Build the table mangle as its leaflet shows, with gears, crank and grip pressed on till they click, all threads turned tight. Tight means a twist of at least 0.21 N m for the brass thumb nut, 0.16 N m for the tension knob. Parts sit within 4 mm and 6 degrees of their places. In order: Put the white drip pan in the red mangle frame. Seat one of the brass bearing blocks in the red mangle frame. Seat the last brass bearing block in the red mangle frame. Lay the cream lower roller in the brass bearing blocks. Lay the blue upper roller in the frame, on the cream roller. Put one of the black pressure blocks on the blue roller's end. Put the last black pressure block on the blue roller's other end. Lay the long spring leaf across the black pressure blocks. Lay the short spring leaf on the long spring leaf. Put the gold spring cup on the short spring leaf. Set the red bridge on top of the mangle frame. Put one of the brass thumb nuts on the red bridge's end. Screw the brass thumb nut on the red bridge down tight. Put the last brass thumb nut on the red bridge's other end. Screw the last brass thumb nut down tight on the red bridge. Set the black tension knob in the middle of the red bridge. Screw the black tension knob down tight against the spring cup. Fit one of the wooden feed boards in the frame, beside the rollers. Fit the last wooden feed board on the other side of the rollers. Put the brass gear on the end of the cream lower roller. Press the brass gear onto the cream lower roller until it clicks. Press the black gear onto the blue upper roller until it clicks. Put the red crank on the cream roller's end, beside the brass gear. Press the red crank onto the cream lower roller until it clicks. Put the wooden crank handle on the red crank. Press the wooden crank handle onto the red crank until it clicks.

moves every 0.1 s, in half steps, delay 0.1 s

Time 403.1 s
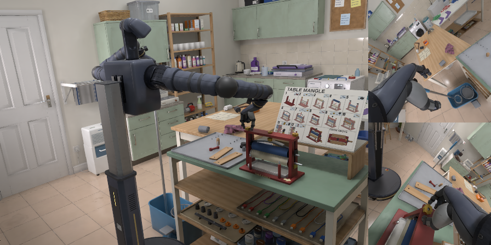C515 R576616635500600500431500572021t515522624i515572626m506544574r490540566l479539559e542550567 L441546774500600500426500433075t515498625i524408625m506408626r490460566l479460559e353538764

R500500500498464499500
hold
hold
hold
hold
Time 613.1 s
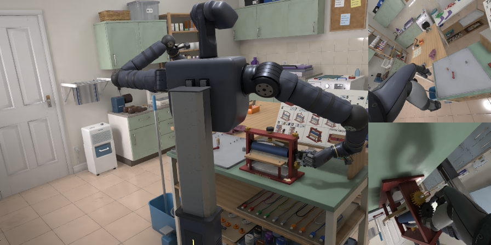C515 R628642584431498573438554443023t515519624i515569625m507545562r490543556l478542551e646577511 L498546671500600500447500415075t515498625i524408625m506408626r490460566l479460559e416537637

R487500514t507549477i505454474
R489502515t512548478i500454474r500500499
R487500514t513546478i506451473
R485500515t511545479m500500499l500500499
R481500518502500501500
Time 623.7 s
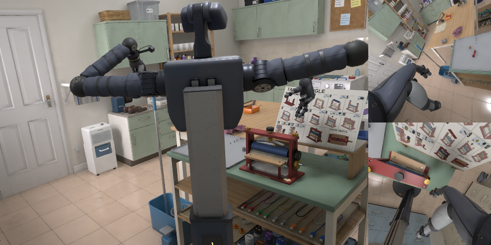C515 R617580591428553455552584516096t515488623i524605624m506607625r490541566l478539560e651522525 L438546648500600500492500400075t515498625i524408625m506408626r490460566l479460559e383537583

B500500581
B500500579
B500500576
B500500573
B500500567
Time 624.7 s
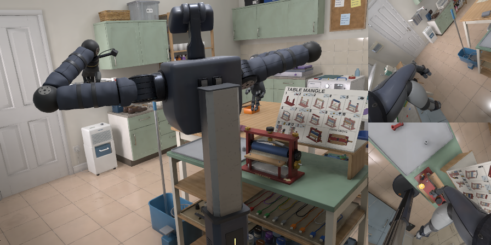C515 R579580634459553426537584539096t515488623i524605624m506607625r490541566l478539560e640522595 L395546596500600500541500409075t515498625i524408625m506408626r490460566l479460559e378537511

B500500520
L501500503 B500500510
R503500499500502500500
hold
L502498501
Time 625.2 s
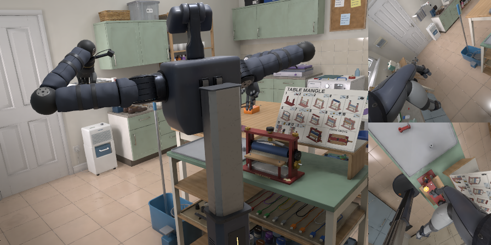C515 R575580636462553424536584541096t515488623i524605624m506607625r490541566l478539560e636521602 L393546590500600500546500411075t515498625i524408625m506408626r490460566l479460559e380537502

hold
hold
hold
hold
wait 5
R493522517508492501500t500513501i500488501m500491500
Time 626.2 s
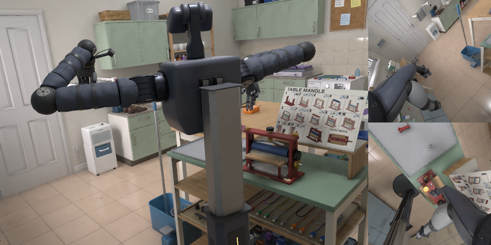C515 R575580636462553424536584541096t515488623i524605624m506607625r490541566l478539560e636521602 L393546590500600500546500411075t515498625i524408625m506408626r490460566l479460559e380537503

R484546532516484503500t500517501i500485501m500488500
R479558543521480502500t500515501i500487500m500488500
R477560549523478501500t500512500i500489500m500488500
R472558549525478502500t500514500i500488500m500488500
R470558550527476503500t500513500i500488500m500488500
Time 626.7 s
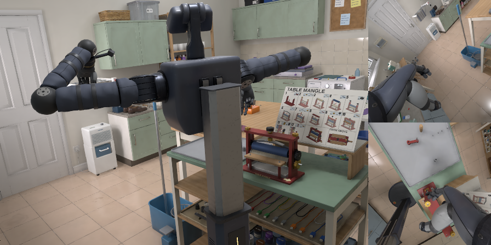C515 R570593646473564428526577559065t515508624i523586625m506590625r490541566l478539560e635527610 L393546591500600500546500411075t515498625i524408625m506408626r490460566l479460559e380537503

R467556551527476503500t500511500i500488500m500488500
R464558554527478503500t500509500i500490500m500488500
R461558560528478501500t500503500i500495500m500489500
R461558561528476501500t500502500i500496500m500495500
R460560563527476503500t500499500i500499500m500500499
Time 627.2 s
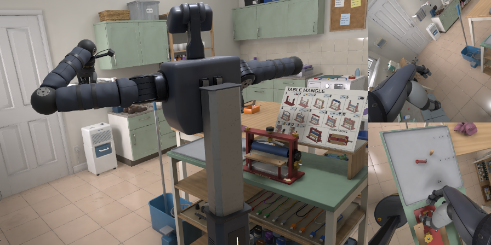C515 R561609662486579441508560579034t515522624i523571625m506571625r490541566l478539560e630539621 L393546590500600500546500411075t515498625i524408625m506408626r490460566l479460559e380537503

R457560564527476503500t501510498i500494499m500496499r500500499l501500499
R456558566528476501500t500503500i500499500m500498500r500499500l501500500
R456558566528476501500t500509498i500495499m500496499r500500499l500500499
R456558568527476503500t499497501i500502501m500501501r500500501l500500501
R456558568527478503500
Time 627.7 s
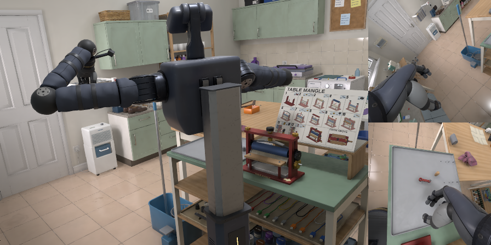C515 R549626680495591459487540591023t515529623i523566625m506568624r490540565l479539559e621553632 L393546590500600500546500411075t515498625i524408625m506408626r490460566l479460559e380537503

R458558567528478501500m500501501e460542528
R459556565528476501500t500498500i500501500
R462554564528476501500
R464556559527476503500
R468552554525476502500
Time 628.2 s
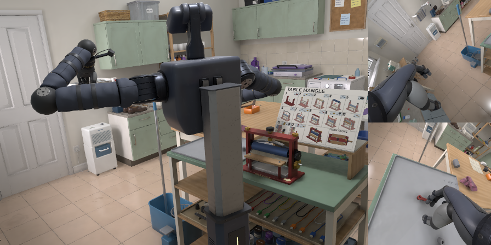C515 R538641698500598481466518592030t515524624i524569626m506569625r490540566l479539560e610565639 L393546590500600500546500411075t515498625i524408625m506408626r490460566l479460559e380537503

R476550546523478501500
R483550534521482502500
R489548521517486501500
R495530511511492500500
hold
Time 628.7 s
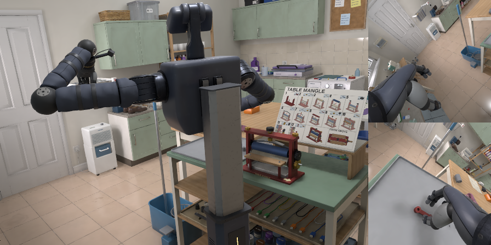C515 R532655708501600499450501587030t515524624i524569626m506569625r490540566l479539560e602575640 L393546591500600500546500411075t515498625i524408625m506408626r490460566l479460559e380537503

hold
hold
R500500504499504502500
R501500509499508502500
R501500509500508500500
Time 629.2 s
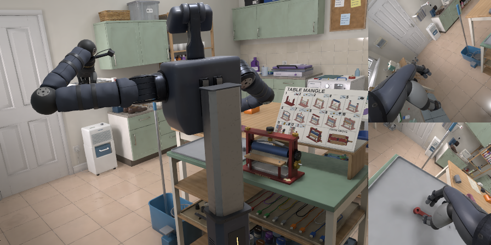C515 R532655709500600500451500587030t515524624i524569626m506569625r490540566l479539560e601576640 L393546590500600500546500411075t515498625i524408625m506408626r490460566l479460559e380537503

hold
R500500500
hold
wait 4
R498500499
hold
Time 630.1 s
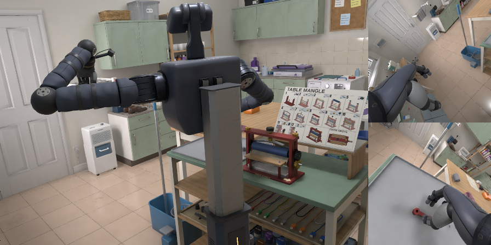C515 R532655710500600500454500589030t515524624i524569626m506569625r490540566l479539560e600576640 L393546590500600500546500411075t515498625i524408625m506408626r490460566l479460559e380537503

R500500500
hold
R500512500500498500500
R501536498500494500500
R501552498500494500500
R501552498
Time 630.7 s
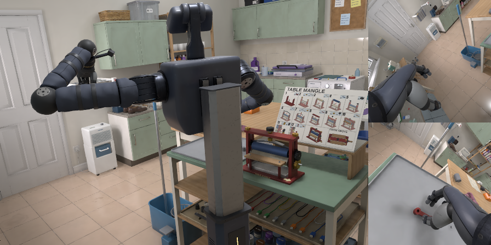C515 R532659710500600500452500588030t515524624i524569626m506569625r490540566l479539560e599578640 L393546590500600500546500411075t515498625i524408625m506408626r490460566l479460559e380537503

R500542500
R498532499
R500520500
hold
hold
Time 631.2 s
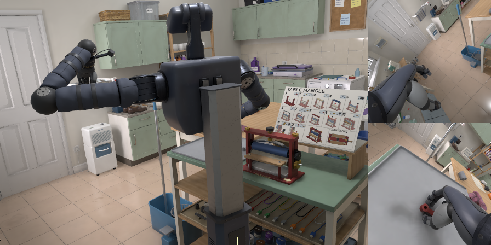C515 R532669710500600500451500587030t515524624i524569626m506569625r490540566l479539560e595583640 L393546590500600500546500411075t515498625i524408625m506408626r490460566l479460559e380537503

Rt500504500i500495500m500496500
Rt500505500i500494500m500495500
Ri500494500m500495500
Rt500504500i500494500m500495500
Rt500504500i500494500m500495500
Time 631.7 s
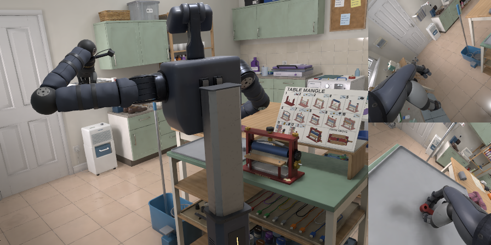C515 R532669710500600500451500587020t515529624i524563626m506564625r490540566l479539560e595583640 L393546590500600500546500411075t515498625i524408625m506408626r490460566l479460559e380537503

Ri500493499m500495500
Rt500504500i500498499m500495500
Rt500499500m500495500
Rm500494500
Rt501507498i499495499m500497498r500500499l500500499
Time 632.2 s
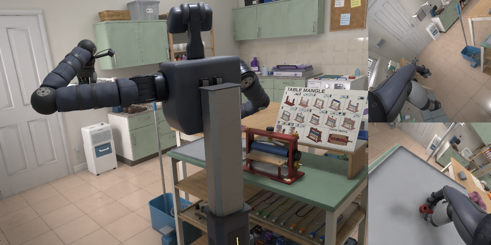C515 R532669710500600500451500587013t515530625i524560625m506558626r490540566l479539560e595583640 L393546590500600500546500411075t515498625i524408625m506408626r490460566l479460559e380537503

Rt502520494i498491497m500494496r500500497l500500497
Rt503529489i498487495m499490493
R500500500t503530488i498487495m499488494r500500497l501500497
Rt503528489m499488494r500500497l501501498
Ri497487495l501501498
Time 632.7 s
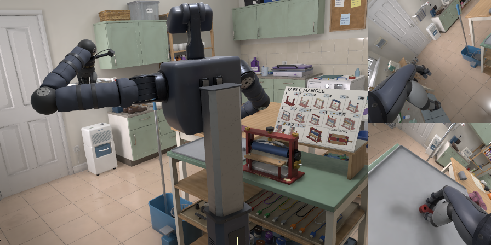C515 R532669710500600500451500587009t515533624i524557625m507557625r490540563l479539557e595583640 L393546590500600500546500411075t515498625i524408625m506408626r490460566l479460559e380537503

Rr500500497l500500498
Rl500500498
R500498500r500500497l500500498
R500486500
R500468500t504527489r499501498l500501498
R500446500e524468506
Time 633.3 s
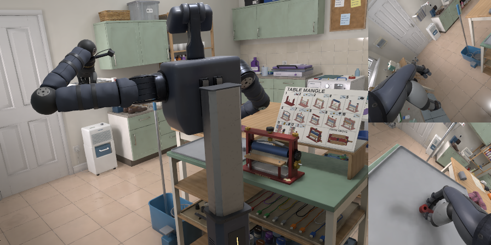C515 R532668710500600500451500587009t514533624i523558625m507557625r491540559l479540553e595582640 L393546591500600500546500411075t515498625i524408625m506408626r490460566l479460559e380537503

R501426498
R504408495502500501500m498487493r500501499l500501499
R507398490503500503500
R510392487505500504500
R512390483505502504500i498486494r500501499
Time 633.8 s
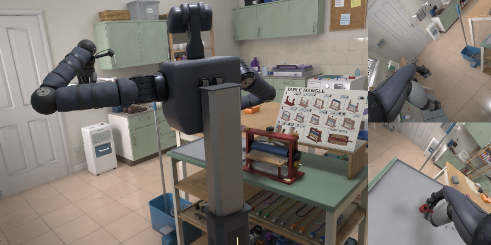C515 R533648709499600502451498587009t514533624i523558625m506557625r490542557l478542551e605572640 L393546591500600500546500411075t515498625i524408625m506408626r490460566l479460559e380537503

R513388480504502506500
R513390480502502505500
R513390480503502503500
R513390480505500504500
R514392478505500504500
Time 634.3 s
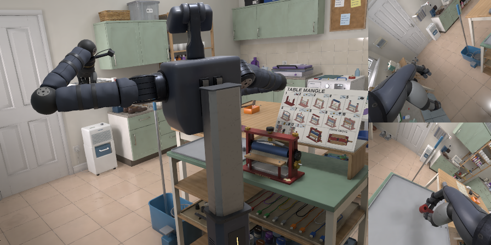C515 R536618704495600506453492588009t514533624i523557625m505557625r490542556l478542551e617558635 L393546590500600500546500411075t515498625i524408625m506408626r490460566l479460559e380537503

R514392478505502504500
R514390478502502505500
R513390480502500505500
R513390480505500504500
R515392480505500504500
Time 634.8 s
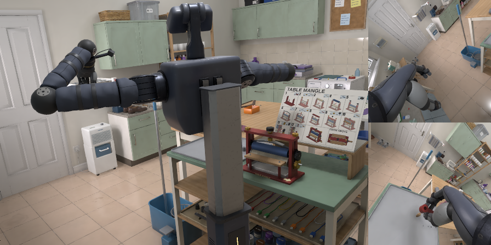C515 R540588698490599510454486588009t514533624i523557625m505557625r490542556l478542551e625545629 L393546590500600500546500411075t515498625i524408625m506408626r490460566l479460559e380537503

R515392480503502503500
R513390480503502503500
R513390480505500504500
R513392480505500504500
R515392480
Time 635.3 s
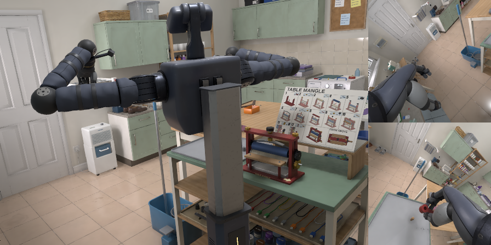C515 R544559693486598515456480588009t514533624i523557625m505557625r490542556l478542551e628539625 L393546590500600500546500411075t515498625i524408625m506408626r490460566l479460559e380537503

R515394480503500503500
R512406483e483498525
R509418484502500501500e478496530 Le502496496
R507430488
R507442490
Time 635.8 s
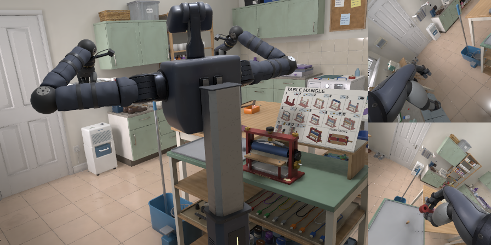C515 R547532688484597518457477587009t514533624i523557625m505557625r490542556l478542551e625538629 L393546591500600500546500411075t515498625i524408625m506408626r490460566l479460559e380537502

R504466495
hold
hold
hold
B500500499
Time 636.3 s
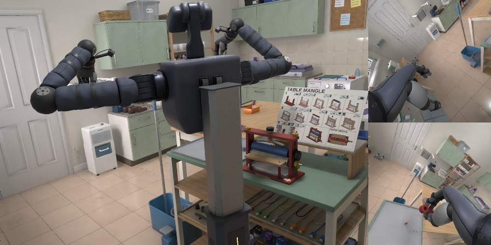C515 R548525687484597518457477587009t514533624i523557625m505557625r490542556l478542551e621538634 L393546591500600500546500411075t515498625i524408625m506408626r490460566l479460559e380537502

B500500493
B500500485
B500500476
R504498500 B500500469
L504500502 B500500461
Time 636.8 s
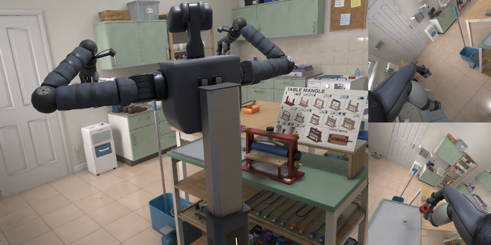C515 R554525685485597518460477589009t514533624i523557625m505557625r490542556l478542551e625538630 L395546595500600500542500409075t515498625i524408625m506408626r490460566l479460559e379537508

R504500500502502501500 B500500454
R503500499 L502500501 B500500448
R501498498500500500500 B500500442
B500500436
R501500498 B500500431
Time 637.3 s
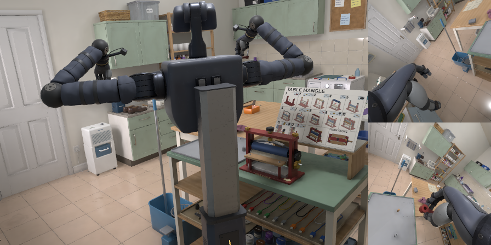C515 R580525676488597521477476594009t514533624i523557625m505557625r490542556l478542551e640538608 L407546616500600500526500403075t515498625i524408625m506408626r490460566l479460559e375537533

B500500427
L503498499 B500500424
B500500421
R501498498 B500500418
L500500500 B500500416
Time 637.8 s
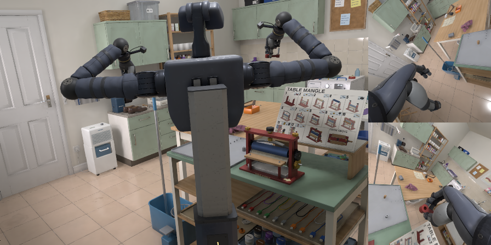C515 R615525653495597524504477597009t514533624i523557625m505557625r490542556l478542551e654538572 L433546643500600500498500400075t515498625i524408625m506408626r490460566l479460559e379537572

B500500416
B500500417
B500500417
B500500419
B500500421
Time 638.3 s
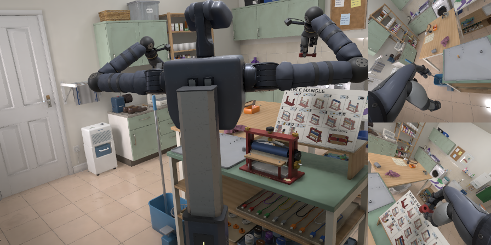C515 R646525617502597524534477591009t514533624i523557625m505557625r490542556l478542551e657538527 L470546664500600500467500406075t515498625i524408625m506408626r490460566l479460559e397537613

B500500425
B500500428
B500500433
B500500438
Rt503527489i498486494m500488494r500501500 B500500445
